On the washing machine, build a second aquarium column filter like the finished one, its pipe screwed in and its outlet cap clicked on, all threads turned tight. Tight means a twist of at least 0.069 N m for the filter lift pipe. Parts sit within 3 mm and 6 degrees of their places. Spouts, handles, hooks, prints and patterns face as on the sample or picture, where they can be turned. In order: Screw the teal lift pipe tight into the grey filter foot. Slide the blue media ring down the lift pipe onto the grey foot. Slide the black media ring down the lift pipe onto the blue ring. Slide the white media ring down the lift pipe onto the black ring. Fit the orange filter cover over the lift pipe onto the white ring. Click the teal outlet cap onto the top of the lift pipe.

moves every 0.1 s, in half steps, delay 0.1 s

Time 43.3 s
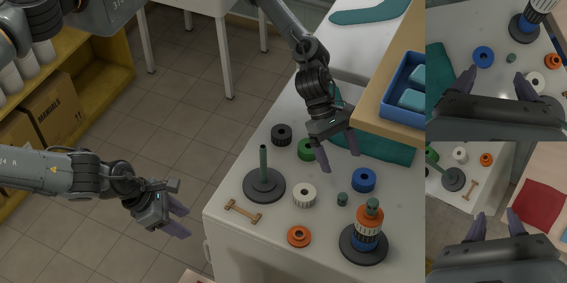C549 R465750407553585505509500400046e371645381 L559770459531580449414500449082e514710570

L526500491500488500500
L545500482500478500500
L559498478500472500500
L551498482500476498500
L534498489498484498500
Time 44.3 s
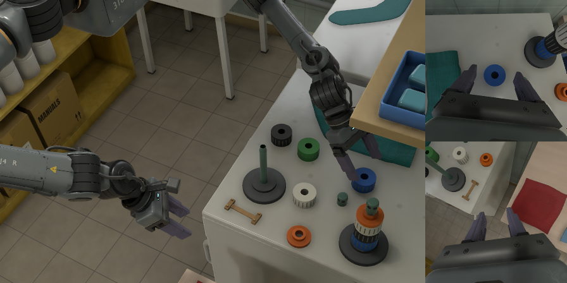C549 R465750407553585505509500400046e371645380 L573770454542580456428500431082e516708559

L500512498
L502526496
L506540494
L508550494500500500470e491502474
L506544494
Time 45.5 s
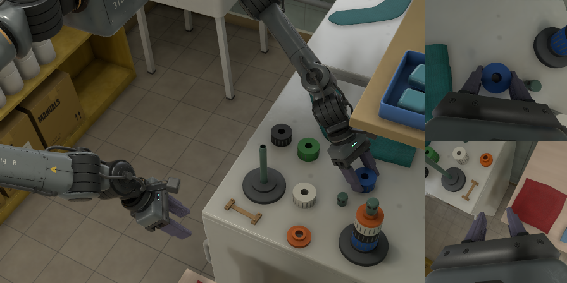C549 R465750407553585505509500400046e371645380 L574783452542580456428500431056e514708553

hold
hold
L498500498
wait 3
L500486500
L496468500500502500500
L482446501500506500500
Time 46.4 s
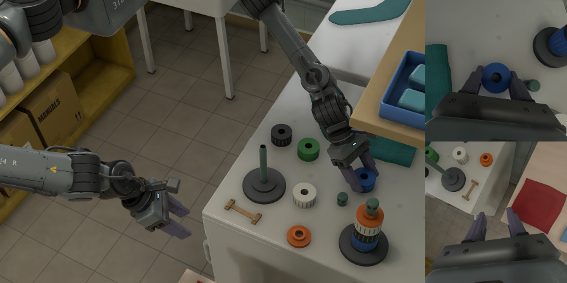C549 R465750407553585505509500400046e371645380 L574782452541580456428500431056e515708553

L464432503500508500500
L438432502500508500500
L416440503500508500500e477516537
L406444502500508500500e471518531
L406446502500508500500e473516525
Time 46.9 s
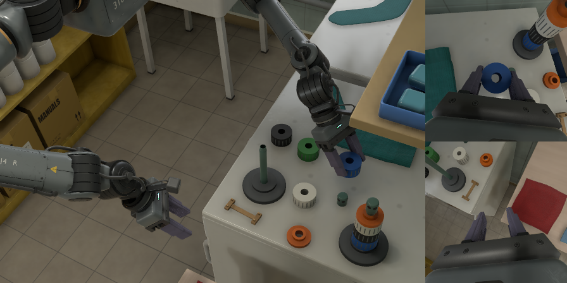C549 R465750407553585505509500400046e371645380 L561765453539580454423500436056e513710563

L410444502500508500500
L408444502500508500500
L406444502500508502500
L406444502500508502500
L408444502500508500500
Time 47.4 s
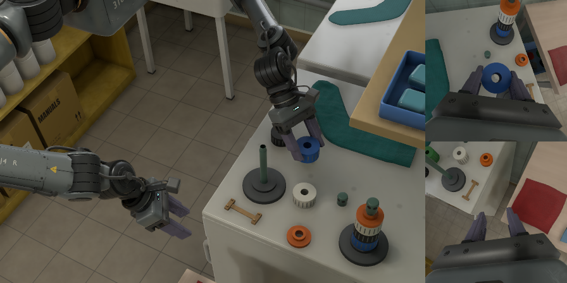C549 R465750407553585505509500400046e371645380 L535749453535580451418500442056e506714568

L410450502500508500500
L420470501500506500500
L436494501500504500500
L466506501
L490512500
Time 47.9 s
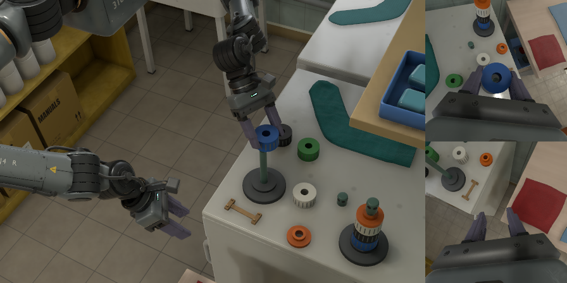C549 R465750407553585505509500400046e371645380 L512739454532579448415500447056e502716568

hold
hold
hold
L500504498
L500508498e496502502
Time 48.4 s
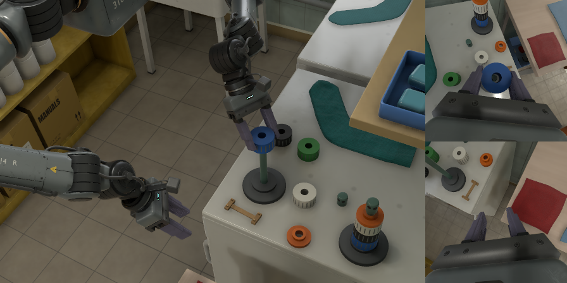C549 R465750407553585505509500400046e371645380 L511741454532579448415500448056e504715569

L502516500e504498506
L498528500500502500500e520490505
L502538500e534480505
L502550500e536478505
L498570500e538476500
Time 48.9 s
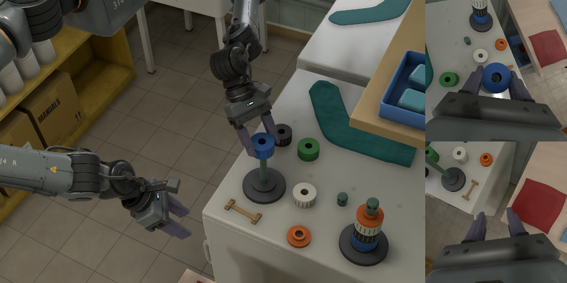C549 R465750407553585505509500400046e371645380 L511747454532580448415500448056e508713570

L498588500
L500596500
L500592500
L500570500
L498544502
